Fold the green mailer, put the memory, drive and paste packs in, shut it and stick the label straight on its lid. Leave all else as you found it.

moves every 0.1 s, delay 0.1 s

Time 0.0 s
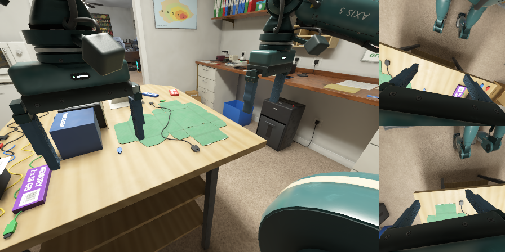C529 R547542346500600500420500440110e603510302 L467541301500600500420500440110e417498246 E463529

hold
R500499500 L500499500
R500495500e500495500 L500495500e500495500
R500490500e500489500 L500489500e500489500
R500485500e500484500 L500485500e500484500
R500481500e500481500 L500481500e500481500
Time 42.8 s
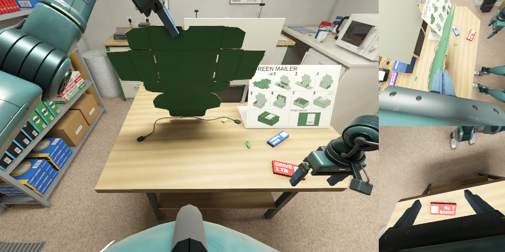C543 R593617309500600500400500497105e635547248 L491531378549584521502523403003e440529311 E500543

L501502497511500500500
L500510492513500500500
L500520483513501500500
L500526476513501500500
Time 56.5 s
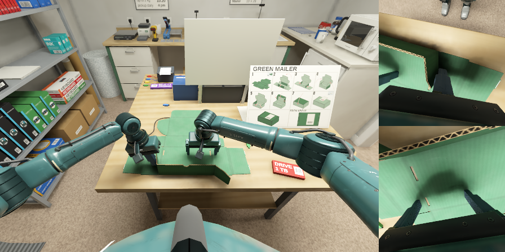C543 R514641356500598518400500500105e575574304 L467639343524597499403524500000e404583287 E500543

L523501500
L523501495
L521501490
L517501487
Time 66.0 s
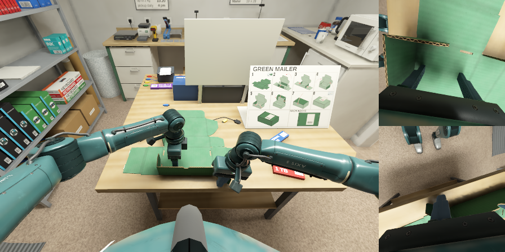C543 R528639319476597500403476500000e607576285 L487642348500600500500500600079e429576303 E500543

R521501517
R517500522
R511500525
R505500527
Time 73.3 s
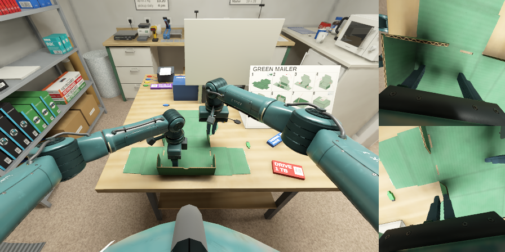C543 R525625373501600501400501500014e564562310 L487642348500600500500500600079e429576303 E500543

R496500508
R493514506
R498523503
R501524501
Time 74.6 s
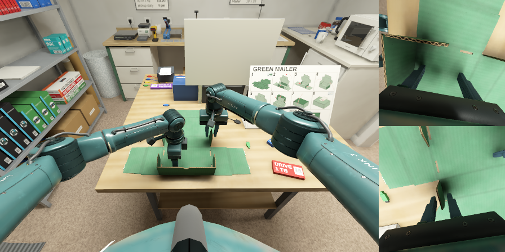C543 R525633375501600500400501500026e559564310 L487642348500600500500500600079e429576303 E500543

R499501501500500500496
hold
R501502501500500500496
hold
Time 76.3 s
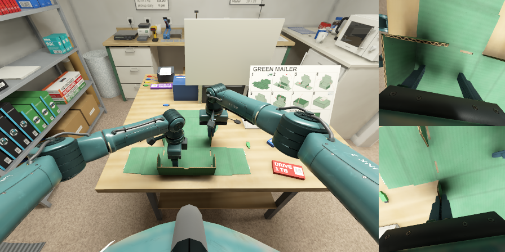C543 R524633375500600502400500500003e561564310 L487642348500600500500500600079e429576303 E500543

R502494491512500499500
R501494488513500500500
R500494486514499500500
R499495485515499500500
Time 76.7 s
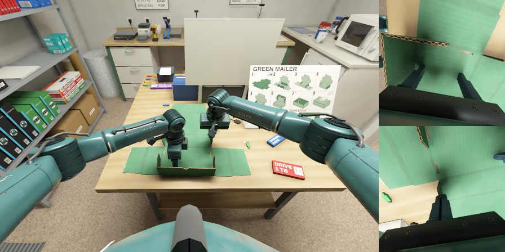C543 R525631370500597524400500501003e581566305 L488642347500600500501500600079e429576303 E500543

R499497485515499500500
R498500484514499499500
R498502483514499499500
R498505483511499500500
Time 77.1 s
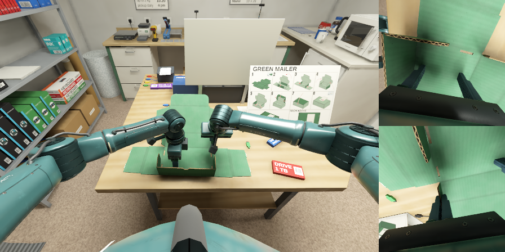C543 R525629365501589545400500501003e588568302 L488642347500600500502500600079e429576303 E500543

R498508483505499500500
R498511483
R499514484
R499515486
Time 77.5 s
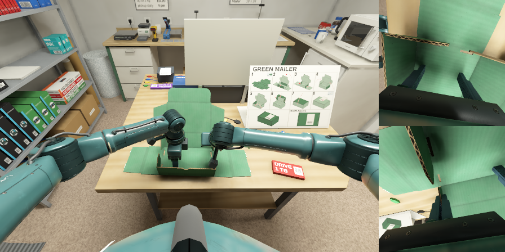C543 R525631359500583556400500501003e593571299 L488642348500600500502500600079e429577303 E500543

R499516489
R499518492495499499500
R499520495491499499500
R500523498488499500500
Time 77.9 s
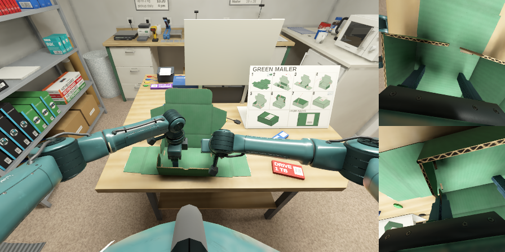C543 R525634355501584554400500501003e593572299 L488642348500600500502500600079e429577303 E500543

R500522500489499500500
R500523501489499500500
R500523502489499499500
R499519503491500500500
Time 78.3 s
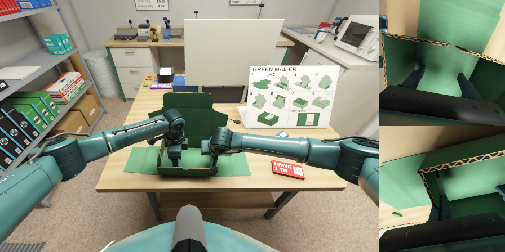C543 R525640354500591542400500500003e590573300 L488642348500600500501500600079e429577303 E500543

R500515503494500500500
hold
hold
R500513503498499500490 L497493496
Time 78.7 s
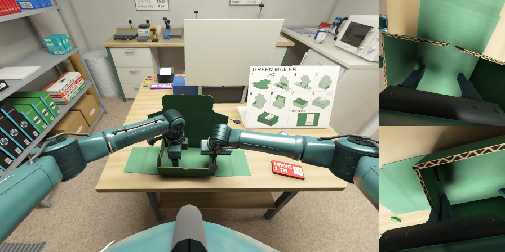C543 R525641354500593537400500500003e590572300 L488642348500600500501500600079e429577303 E500543

L497474493
L500457494e486481505
L500456493500497500460
L496467493500483500460
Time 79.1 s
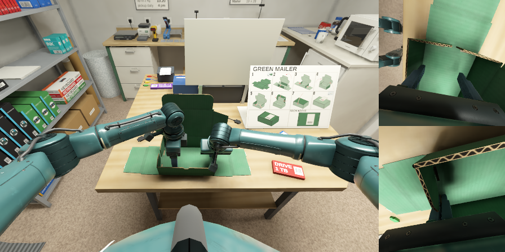C543 R525641354500593537400500500003e590572300 L487629344500600500500500600079e424571305 E500543

L492477493499467500460
L486486495499459500460
L481492497499459500460
L477497499500459500460
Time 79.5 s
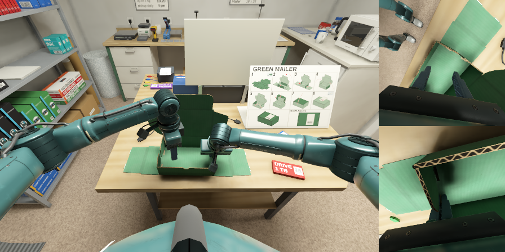C543 R524641354500593537400500500003e590572300 L483619341500600500453500588044e418571302 E500543

L476500501500458500461
L477502502499458500500e484503491
L477502502499459500500e484502491
L476501502499459500500
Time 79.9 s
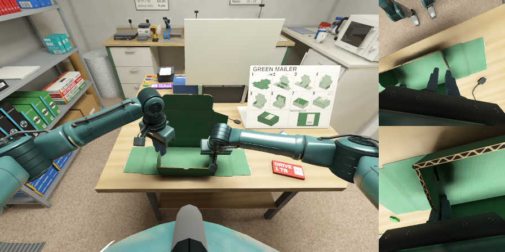C543 R525641354500593537400500500003e590572300 L474618340500600500413500550012e412572299 E500543

L475502502499459501500
L470503502500459501500
L464503503500459500500
L460504503500459500500
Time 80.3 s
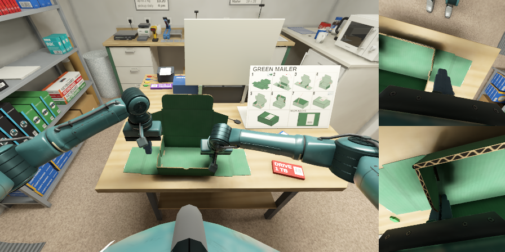C543 R524641354500593537400500500003e590572300 L460619340500600500402500482000e403575292 E500543

L460506504500459500500
L461508505499459500500e481500484
L463512507499459500500e485500486
L468519511500459501500e492504489
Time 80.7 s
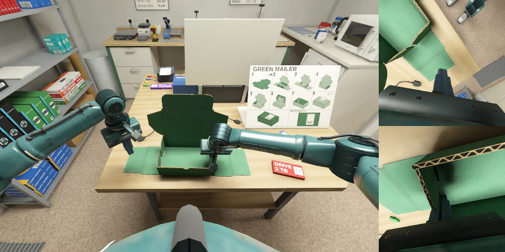C543 R525641354500593537400500500003e590572300 L444620341500600500426500433000e396575286 E500543

L473525515500459501500
L478530517500459500500
L483529517500462500500
L490519511500477501500
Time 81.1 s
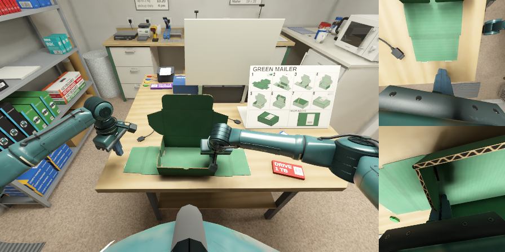C543 R525641354500593537400500500003e590572300 L431632347500600500487500401000e396580283 E500543

hold
L500502502500499500500
hold
L500501501
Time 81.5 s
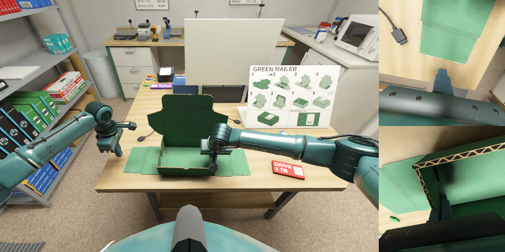C543 R524641354500593537400500500003e590572300 L429635349500600500501500400000e396580283 E500543

L500501501
L500503502
L503512503500502500500
L507521504500503500500
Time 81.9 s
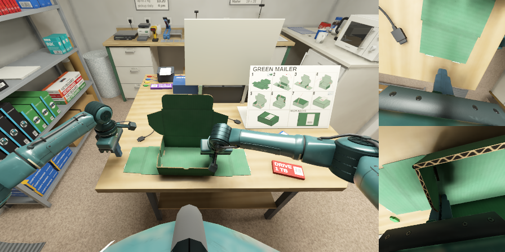C543 R525641354500593537400500500003e590572300 L429635349500600500500500400000e397581283 E500543

L506520504
L504515503
L506508501
L509503501
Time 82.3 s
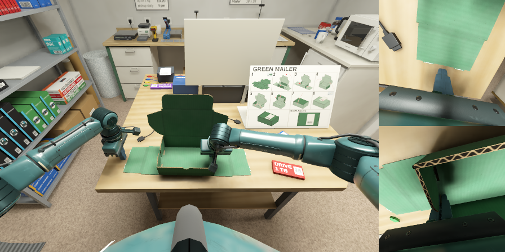C543 R525641354500593537400500500003e590572300 L431642350500600500498500400000e400583283 E500543

L509502501
L507501501
L506498501
L507493502
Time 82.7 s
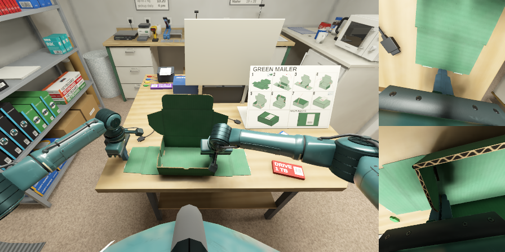C543 R525641354500593537400500500003e590572300 L434642350499600500498500400000e401584284 E500543

L508489502
L510486502
L513484502e499494504
L514484502
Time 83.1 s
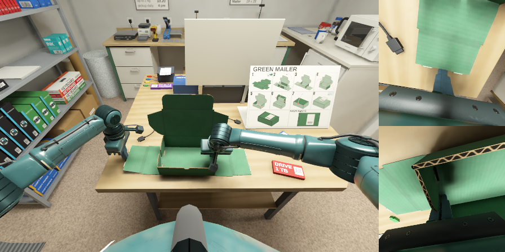C543 R525641354500593537400500500002e590572300 L435637350498600500499500400000e400582285 E500543

L515486502
L515489501
L511494501
hold
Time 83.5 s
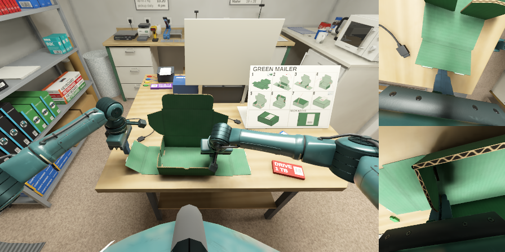C543 R525641354500593537400500500002e590572300 L439630350499600500498500400000e401580287 E500543

hold
hold
L507505501500500488500
L512509501499500477500
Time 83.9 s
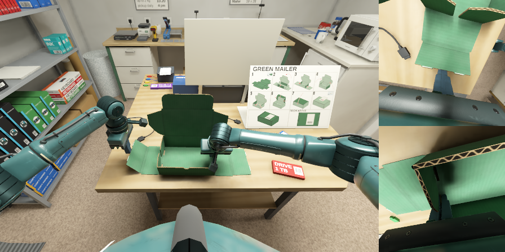C543 R525641354500593537400500500002e590572300 L440630350499600500498500400000e401580287 E500543

L513515501499500477500
L515519501500500483500
L515520501500500491500
L516524500
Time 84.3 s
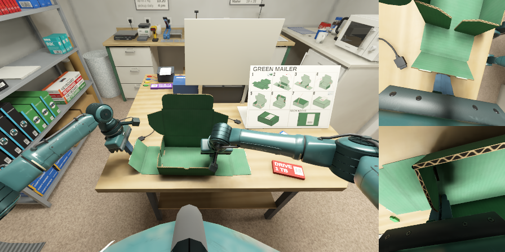C543 R525641354500593537400500500002e590572300 L445636350530595500498501400000e400586282 E500543

L512514502
L509506501
L508498501
L507492501500500500520
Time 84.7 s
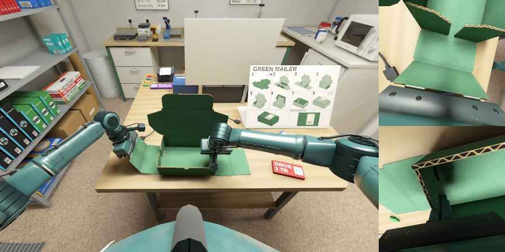C543 R525641354500593537400500500002e590572300 L450640349531595500498500400000e402588282 E500543

L509487500
L512484497499500500540
L517484494
L519485492500501501536
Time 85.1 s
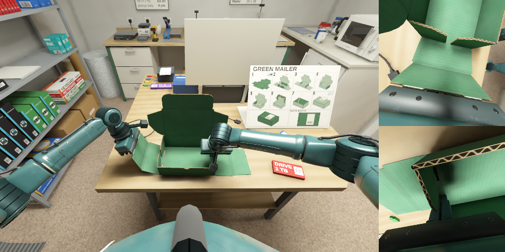C543 R525641354500593537400500499002e590572300 L453635349531595500498500400016e403587283 E500543

L522488490500501502500e502497504
L523491490500500504500
L522494492500500506500
L520498493499500507500
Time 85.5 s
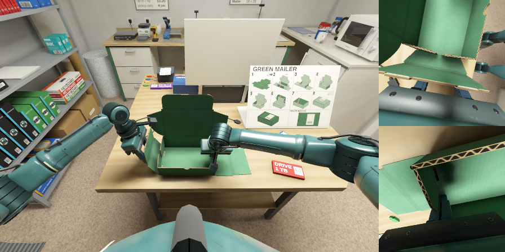C543 R525641354500593537400500499002e590572300 L463629344526596501498501400052e405586285 E500543

L512500496499500505500
hold
hold
hold
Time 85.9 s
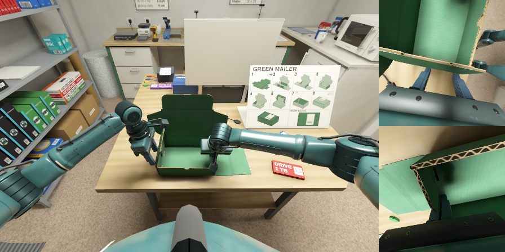C543 R525641354500593537400500499002e590572300 L467628342520598500498500400052e407586287 E500543

L501500501513500505506
L501497501526501510500
L502495501530501512500
L502494501530502510509
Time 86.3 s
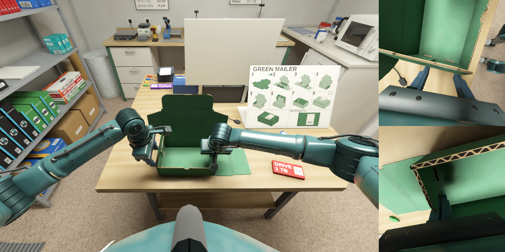C543 R525641354500593537400500499002e590572300 L468627342508595530496530405058e404587283 E500543

L505492501530513503500
L506493500526525497500e467492473
L508497499511535497500e470481485
L510503499496539502496e483475504
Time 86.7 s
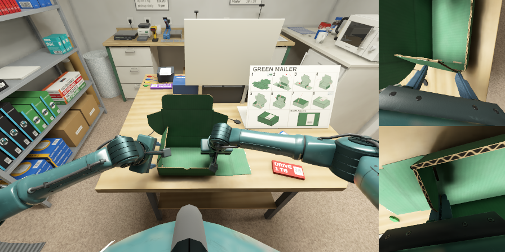C543 R525641354500593537400500499002e590572300 L470624341524580555467560427067e393584275 E500543

L510507500485535510500
L509509498480529516493
L508511498480525520500
L505514498482523521490
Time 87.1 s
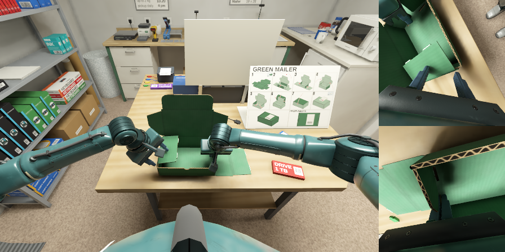C543 R525641354500593537400500499002e590572300 L474626340526593525431537438059e395578283 E500543

L503515500484522522500
L500515502487522521493
L499513504493524517500
L498512506497526512500
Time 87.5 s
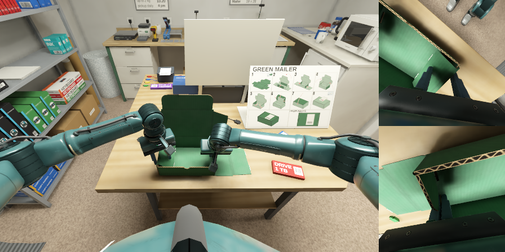C543 R525641354500593537400500499002e590572300 L475632341499600500406499467044e414574299 E500543

L498511507498527510500
L498511507498525509497
L497511505499515506500
L496512503500505503497
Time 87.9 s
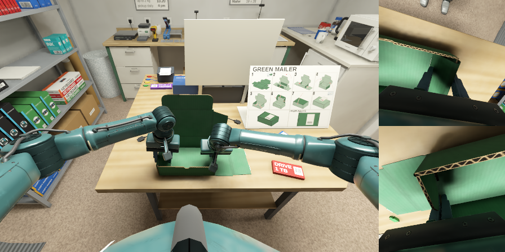C543 R525641354500593537400500499002e590572300 L474635342487599500401487499041e419573302 E500543

L496512501
L497509501500500499486
L498504502499500496500
L498501502499499493490
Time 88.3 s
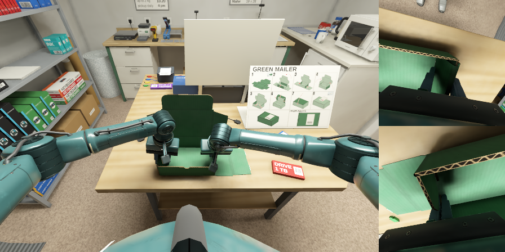C543 R525641354500593537400500499002e590572300 L473638343489599500401489501026e418574301 E500543

L497500501500500493490
L495498501500500494490e486497496
L495498501500500497491
L496498502500500499500
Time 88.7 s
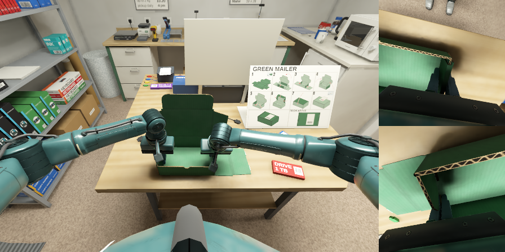C543 R524641354499593537400499499002e590572300 L472637343499600500400499501011e413573299 E500543

L498499501499500499497
hold
hold
L498499501500500500512
hold
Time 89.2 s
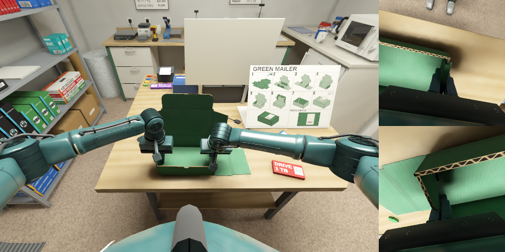C543 R524641354499593537400499499002e590572300 L472637342500600500400500501009e412573298 E500543

hold
L501501501499500499500
L501501504502500499500
L501502516516500500500
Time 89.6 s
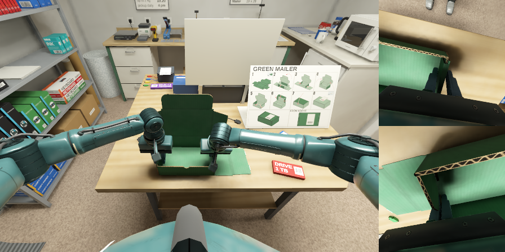C543 R524641354499593537400500499002e590572300 L471637342500600500400500501021e412573298 E500543

L500503528530500500500
L500501533536500499500
R502513499498501499510 L500499532535500499489
L501501519522501499500
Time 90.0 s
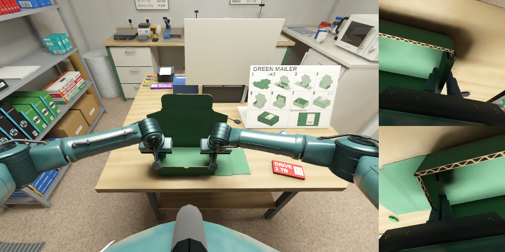C543 R524641354500593537400500499002e590572300 L471637354500590543400500501021e407576294 E500543

L501504507508501499500
hold
L498504503
L498509502500499501500
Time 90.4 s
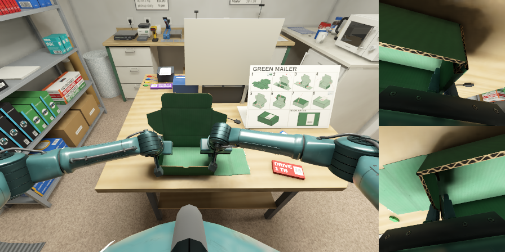C543 R524641354500593537400500500011e589572300 L472637357502584555400501502011e406577293 E500543

L498514502
L498517501
L498518501
L497521501e504504500
